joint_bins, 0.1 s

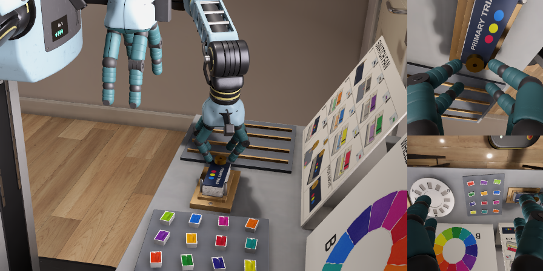R joints 137 79 -107 115 -69 112 129, 366 -348 320, 0 0 -100, 0 100 0, 112, tips 19 -66 131, 19 66 131, -19 66 131, -19 -66 131. L joints 91 -10 -109 60 -81 85 -97, 463 -59 67, -5 19 -98, -97 -26 0, 33, tips 19 24 131, 19 -24 131, -19 -24 131, -19 23 131. Torso joints 636. Base. Camera 579 -1092 611, -13 89 -44, 99 16 3

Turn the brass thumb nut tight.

128 128 128 128 128 128 128 255 128 128 128 128 128 128 128 128 128 128 128 128 127 131 130 129 133 125 169 75 128 128 128 128 128 128 128 128 128 128 128 128 128 128 128 128
